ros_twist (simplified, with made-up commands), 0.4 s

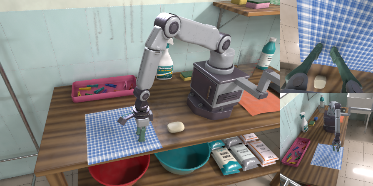R 416 91 16, 2 0 -100, -12 -99 0, 25. Camera 607 623 622, -27 -78 -57, -94 33 0

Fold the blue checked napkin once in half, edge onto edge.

twist: {linear: {x: -0.054, y: 0.035, z: 0.000}, angular: {x: 0.01, y: 0.01, z: -0.03}}
gripper: {position: 0.025}
